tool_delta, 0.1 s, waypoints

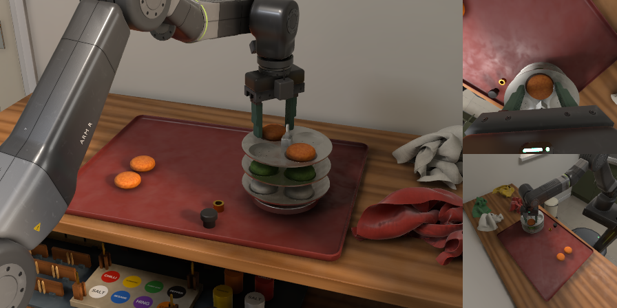R 81 556 1160, 1 100 0, 89 0 46, 63. Base. Camera 702, 0 47 88, 100 1 0

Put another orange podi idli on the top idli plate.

R527469480500499524516 B500500500
